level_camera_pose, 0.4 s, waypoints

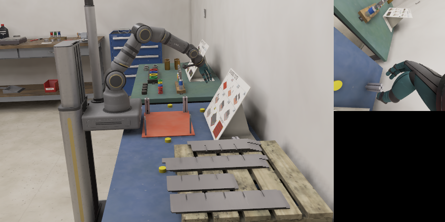R 220 481 1956, 34 93 -16, 41 1 91, 45, tips 12 10 105, 20 68 106, 5 68 106. Base. Camera 1444, -1 32 95, 100 3 0
R555620739534593484541501591045t500500500i500500500m500500500 B500500500

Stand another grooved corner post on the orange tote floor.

R577638743538591481544500590046
